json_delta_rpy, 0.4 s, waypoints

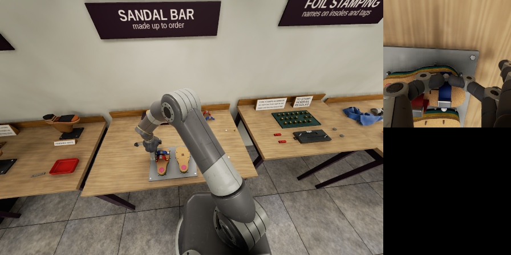R 480 409 879, 0 0 -100, 100 9 0, 6, tips 0 -17 159, 30 105 171, 0 12 161, -30 105 171. Base. Camera 18 156 1701, 65 -1 -76, -1 -100 0

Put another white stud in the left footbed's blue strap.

{"arm": {"position": {"x": 0.1, "y": 0.1, "z": 0.0}, "grip": 0.10, "thumb": {"thumb_x": 0.0, "thumb_y": -4.1, "thumb_z": 0.1}, "index": {"index_x": 0.0, "index_y": 5.5, "index_z": -4.0}, "middle": {"middle_x": 0.0, "middle_y": 6.0, "middle_z": 0.0}, "ring": {"ring_x": 0.0, "ring_y": 5.5, "ring_z": -3.5}}}
